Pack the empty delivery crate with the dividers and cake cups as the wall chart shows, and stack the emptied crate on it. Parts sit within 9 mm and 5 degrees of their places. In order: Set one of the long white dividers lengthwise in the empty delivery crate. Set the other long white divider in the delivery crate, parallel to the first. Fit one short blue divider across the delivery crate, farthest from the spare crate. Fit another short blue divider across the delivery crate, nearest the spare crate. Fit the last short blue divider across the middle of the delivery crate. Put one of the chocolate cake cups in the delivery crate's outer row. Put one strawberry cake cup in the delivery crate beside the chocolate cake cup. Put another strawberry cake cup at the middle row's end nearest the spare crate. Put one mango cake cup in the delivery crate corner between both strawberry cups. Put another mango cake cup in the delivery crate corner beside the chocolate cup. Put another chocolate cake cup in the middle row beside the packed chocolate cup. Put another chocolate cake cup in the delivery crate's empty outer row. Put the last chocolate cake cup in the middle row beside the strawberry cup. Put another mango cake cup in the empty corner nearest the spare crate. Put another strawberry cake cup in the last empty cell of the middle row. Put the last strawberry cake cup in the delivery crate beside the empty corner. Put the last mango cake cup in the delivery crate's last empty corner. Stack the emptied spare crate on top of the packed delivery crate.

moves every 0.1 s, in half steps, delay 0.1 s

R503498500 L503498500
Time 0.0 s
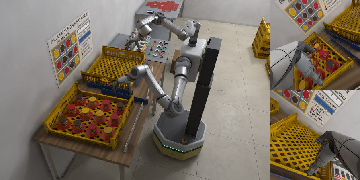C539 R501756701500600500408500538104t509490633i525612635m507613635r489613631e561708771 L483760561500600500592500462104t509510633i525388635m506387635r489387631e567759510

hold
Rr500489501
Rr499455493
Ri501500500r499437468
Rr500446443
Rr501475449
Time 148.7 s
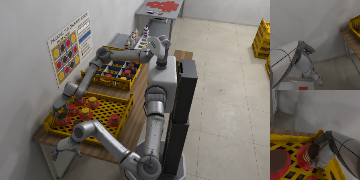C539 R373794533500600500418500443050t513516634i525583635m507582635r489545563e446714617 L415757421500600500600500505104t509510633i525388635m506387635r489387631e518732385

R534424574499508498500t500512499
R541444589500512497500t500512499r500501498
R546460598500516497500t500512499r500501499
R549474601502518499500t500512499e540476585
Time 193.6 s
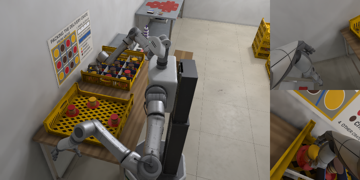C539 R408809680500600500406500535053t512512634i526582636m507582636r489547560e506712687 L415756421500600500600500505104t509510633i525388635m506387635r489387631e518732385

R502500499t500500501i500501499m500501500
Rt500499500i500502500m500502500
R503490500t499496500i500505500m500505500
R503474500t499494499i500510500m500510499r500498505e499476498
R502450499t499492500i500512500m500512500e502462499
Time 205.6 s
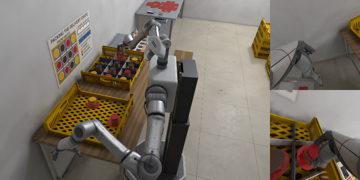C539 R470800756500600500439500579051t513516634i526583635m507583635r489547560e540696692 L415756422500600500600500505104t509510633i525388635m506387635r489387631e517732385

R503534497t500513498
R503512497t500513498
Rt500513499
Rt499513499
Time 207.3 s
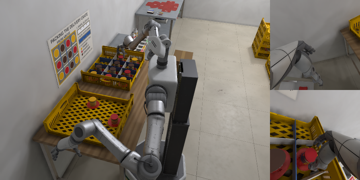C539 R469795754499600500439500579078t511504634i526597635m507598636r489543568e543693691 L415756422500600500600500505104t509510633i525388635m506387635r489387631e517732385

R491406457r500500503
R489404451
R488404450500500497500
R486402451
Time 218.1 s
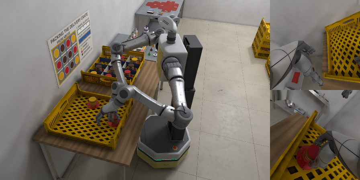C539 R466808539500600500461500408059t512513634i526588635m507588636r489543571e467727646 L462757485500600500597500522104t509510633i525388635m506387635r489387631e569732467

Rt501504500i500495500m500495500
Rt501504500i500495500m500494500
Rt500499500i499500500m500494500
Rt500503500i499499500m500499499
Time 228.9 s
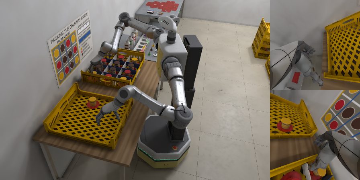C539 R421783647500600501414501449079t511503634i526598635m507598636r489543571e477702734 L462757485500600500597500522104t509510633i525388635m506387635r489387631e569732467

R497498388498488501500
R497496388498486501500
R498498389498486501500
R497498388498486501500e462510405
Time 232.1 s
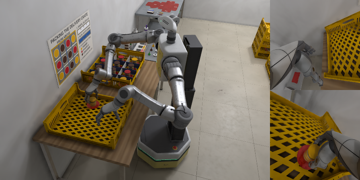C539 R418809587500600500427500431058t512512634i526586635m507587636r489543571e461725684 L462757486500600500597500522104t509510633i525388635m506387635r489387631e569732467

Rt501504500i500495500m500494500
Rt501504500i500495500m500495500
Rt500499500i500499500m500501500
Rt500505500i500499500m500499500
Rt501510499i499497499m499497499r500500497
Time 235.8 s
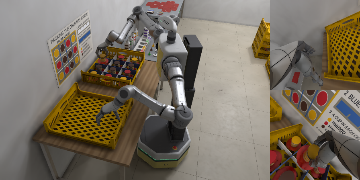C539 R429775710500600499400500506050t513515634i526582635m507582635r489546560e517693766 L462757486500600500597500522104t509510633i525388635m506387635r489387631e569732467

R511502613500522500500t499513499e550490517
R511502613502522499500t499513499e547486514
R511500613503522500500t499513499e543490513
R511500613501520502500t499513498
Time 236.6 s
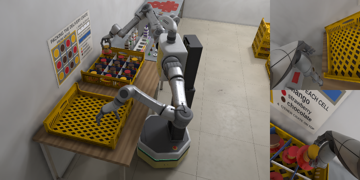C539 R433779758500600499406500533050t513515634i526582635m507582635r489546560e535691771 L462756486500600500597500522104t509510633i525388635m506387635r489387631e569732467

R508560560500504500500t498513499m500494499
R505558533t498513499
R502542511501502502500t498513499
R503520500t499513498
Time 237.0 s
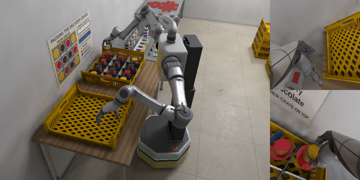C539 R434791767500600499406501535050t513515634i526582635m508582636r489546560e533695772 L462756486500600500597500522104t509510633i525388635m506387635r489387631e569732467

Rt499513498
Rt499513498
Rt499513498
Rt499513498
Rt499513498
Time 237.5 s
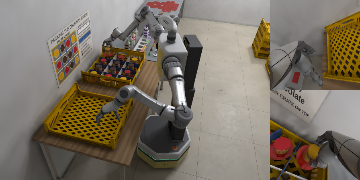C539 R434792766500600500406500535050t513515634i526582635m508582636r489546560e533695772 L462756486500600500597500522104t509510633i525388635m506387635r489387631e569732467

Rt499513498
R500498497t499513498
Rt499513498
Rt499513499
Rt499513499
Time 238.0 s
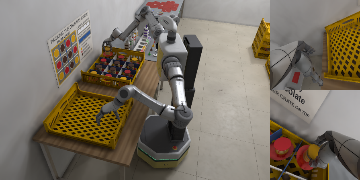C539 R434792766500600500406500535050t513515634i526582635m508582636r489546560e533695772 L462756486500600500597500522104t509510633i525388635m506387635r489387631e569732467

Rt499513499
R503506500t499513498
R504520502502500499500t499513498
R503542503t499513498e479518497
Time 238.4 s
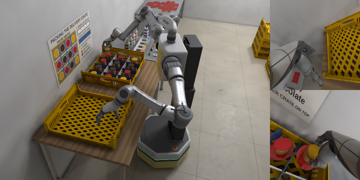C539 R434793766500600500407500535050t513515634i526582635m508582636r489546560e532696772 L462756486500600500597500522104t509510633i525388635m506387635r489387631e569732467

R503560503t499513498e473528497
R503562500t499513498e473532497
R503548500t499513498
R502526499t499513499
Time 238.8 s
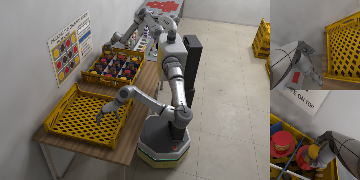C539 R434804767501600500406501535050t513515634i526582635m508582636r489546560e528701771 L462756486500600500597500522104t509510633i525388635m506387635r489387631e569732467

R503508500t499513499
Rt499513499
Rt499513498
Rt499513498
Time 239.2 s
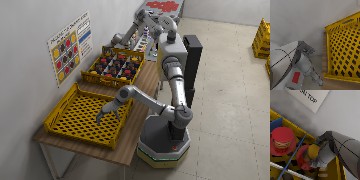C539 R434808767500600500406500535050t513515634i526582635m508582636r489546560e527703771 L462756486500600500597500522104t509510633i525388635m506387635r489387631e569732467

Rt499513498
Rt499513498 Lr500509501
Rt499513498 Lr499540495
Rt499513499 Li501500500r500566467
Rt499513499 Lr500556446
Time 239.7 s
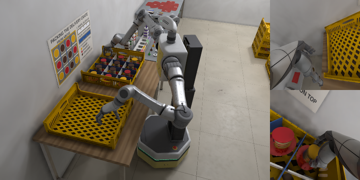C539 R434808767500600500406500535050t513515634i526582635m508582636r489546560e527703771 L462756486500600500597500522104t509510633i525388635m506387635r487429624e569732467

Rt499513499 Lr502528451
Rt499513498
Rt499513498 Lr501502491
Rt499513498 Lr500500495
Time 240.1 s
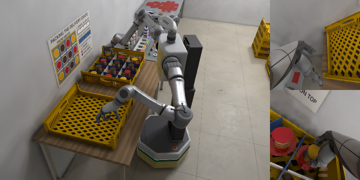C539 R434808767500600500406500535050t513515634i526582635m508582636r489546560e527703771 L462756486500600500597500522104t509510633i526388635m506387635r489457576e569732467

Rt499506499i499497499m500497499 L500506500t501495501i500504501m500503500r500499496
R502500499t500500501i500499500m500499500 L493518501500498500500t501491501i500508501m500507500
Rt500499500i500501500m500501500 L484532500500490500500t502489500i500510500m500510500
L479544500500480503500t502490500i500510500m500511500
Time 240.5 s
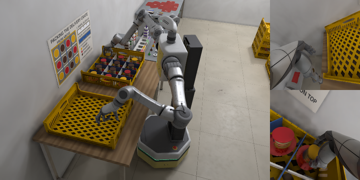C539 R434808767500600500406500535053t512513634i526582635m508582636r489546560e526703771 L460760486500600500597500525090t510501634i526396636m506394635r489456571e567734468

Rt500500499i500502500m500502500 L477550501498472504500t502491500i500509500m500511500
Rt500499500 L480548502498466504500t501495500i500504500m500505500
R503490500t499496500i500505500m500505500r500500501 L480546502498464504500t501495500i500503500m500505500
R503474500t499493500i500509500m500510500r500498505 L480544502498464504500i500503500m500504500
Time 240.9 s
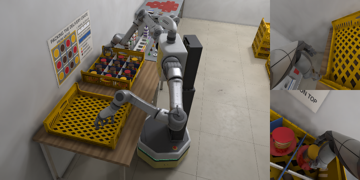C539 R434808766500600500406500535056t512512634i526584635m508584636r489546560e526703771 L456770486498600499590502544074t511493634i526404636m506403635r489456571e563739469

R501456492t499492500i500511500m500512500r500499506 L480544502498464504500
R497440476i500509500m499509500r500499506 L479544500497464503500t500493500i500503500m500503500r500500499
R492442448500496500500t500498500r500499506 L477546501497464503500t500499500i500499500m500501500r500501500
R488462417500492500500r500499505 L479546503497464503500t500498500i500500499m500501500r500501500
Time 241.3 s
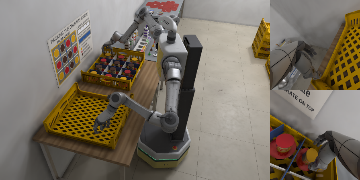C539 R433797761500600500406500535076t511504634i526596635m507597636r489544568e529698771 L450781486496600497572505569064t512488634i526407636m506408635r489457571e552752474

R485480398501486502500t500501500 L479546503497464503500t499503500i500501500m501500500r500500501
R484486391501478502500e463502488 L479544503497464503500
R484486391498472501500 L480544502496464501500
R486484393498468501500 L480544502496462501500
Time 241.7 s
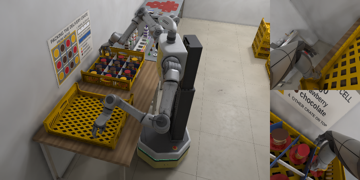C539 R430794741499600501403499523076t511505634i526597635m507597636r489544571e525698770 L446789487496600494553507584066t512490634i526407636m507408635r489457572e544759479

R486486393500464503500 L479546503496464501500
R485486396500462503500 L476548503497470503500
R485486396498462501500 L476546503497478503500e461522532
R484484394498462501500e449500476 L482538500498488501500
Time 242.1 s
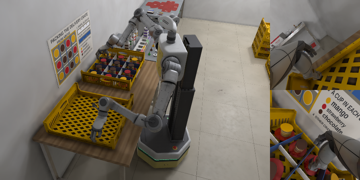C539 R426791716498600501400498493076t511505634i526597635m507597636r489544571e515699766 L440801487497600491529510595067t512491634i526408636m507408635r489457572e533769489

R484484394498462504500e445498471 L489524499498494501500
R487484394498462504500 L497510500
R487486397498462501500
R485486396498462501500
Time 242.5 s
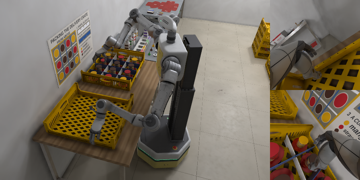C539 R422788696496600500405496468076t511505634i526597635m507597636r489544571e507699761 L438805487497599490527511596067t512491634i526408636m507408635r489457572e531770491

R485484396497464503500
R485484396497464503500
R484484397497462503500e436482439
R484486397497462503500
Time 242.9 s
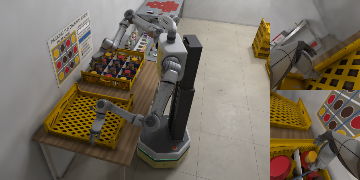C539 R419785673495600497418494444076t511505634i526597635m507597636r489544571e495698752 L438805487497599490527511596067t512491634i526408636m507408635r489457572e531770490

R485484396497462503500
R485484396498462501500
R484486397498464501500
R485488396497464503500
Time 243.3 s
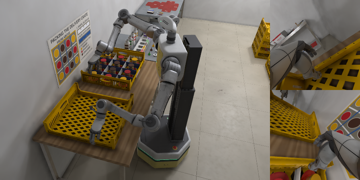C539 R415783648496600494440493421076t511505634i526597635m507597636r489544571e478689731 L438805487497599490527511596067t512491634i526408636m507408635r489457572e531770490

R485496396497464503500
R484508397497464503500
R485526404498468501500e454484354
R487548413498474501500e459526378
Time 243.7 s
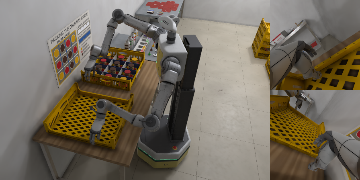C539 R411785625496600491462491408076t511505634i526597635m507597636r489544571e467681702 L438805487497599490527511596067t512491634i526408636m507408635r489457572e531770490

R493568434498480501500e466558413
R496580459498488501500e474576446
R500574482498494501500e481574472
R502554493
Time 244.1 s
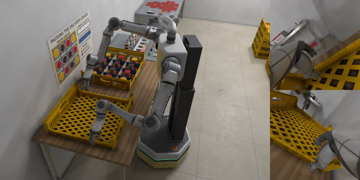C539 R409800614497600491473490404076t511505634i526597635m507597636r489544571e462693689 L438805487497599490527510596067t512491634i526408636m507408635r489457572e531770490

R503530500
R503512503
hold
hold
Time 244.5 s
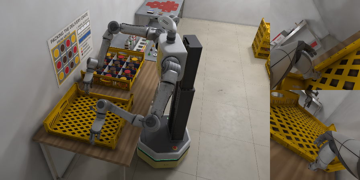C539 R409805614497599490473490404076t511505634i526597635m507597636r489544571e461698689 L438805487497599490527510596067t512491634i526408636m507408635r489457572e531770490

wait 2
R504498505
hold
R504498505
hold
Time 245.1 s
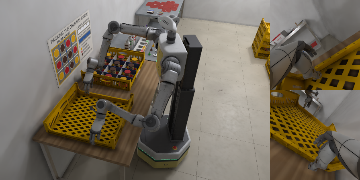C539 R409805614497599490473490404076t511505634i526597635m507597636r489544571e461698690 L438805487497599490527510596067t512491634i526408636m507408635r489457572e531770490

hold
hold
Le492484491
Le490452471
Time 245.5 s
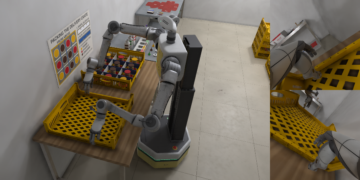C539 R409805615497599490473490404076t511505634i526597635m507597636r489544571e461698690 L438805487497599490527510596067t512491634i526408636m507408635r489457572e531769489

L501496502e486426459
Le483416459
Le480414465
Le476416473
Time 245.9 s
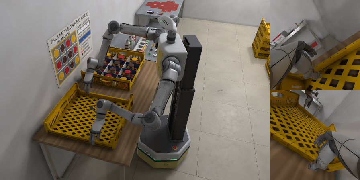C539 R409805615497599490473490404076t511505634i526597635m507597636r489544571e461698690 L438805487497599489527511596067t512491634i526408636m507408635r489457572e529752481

Le477420480
Le477424486
Le472428493
Le469430498
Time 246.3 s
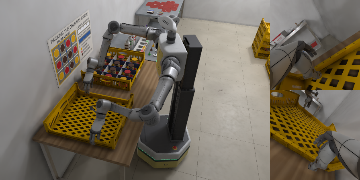C539 R409805615497599490473490404076t511505634i526597635m507597636r489544571e461698690 L438805487496599490527511596067t512491634i526408636m507408635r489457572e524735477

Le472434501
hold
L503496500
hold
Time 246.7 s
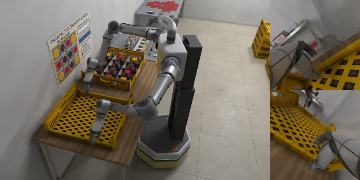C539 R409805615497599490473490404076t511505634i526597635m507597636r489544571e461698690 L438805487497599490527511596067t512491634i526408636m507408635r489457572e521726477

hold
hold
R503510503t500503500i499497500m500498500 L501506504t500498500i500501500m499503500
R503522503t501505500i499495500m500495500 L502518506499500498500t501495500i500504500m499505500e488510508
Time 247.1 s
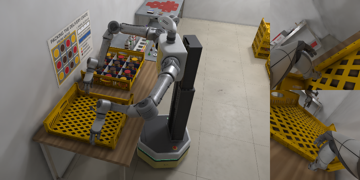C539 R409805615497599490473490404075t511506634i526597635m507597636r489544571e461698690 L438805487497599490527510596066t512490634i526408636m507408635r489457572e521727477

R503532500499500498500t501505500i500495500 L501532504m500505500
R503538500t501505500i500495500m500495499 L500536503t501496500i500504500m500505500
R501534502t501505500i500495500m500495499 L504532502t501496500i500504500m500505500
R503524500t501505500i500495500m500495500 L504522502t501496500i500504500m500505500
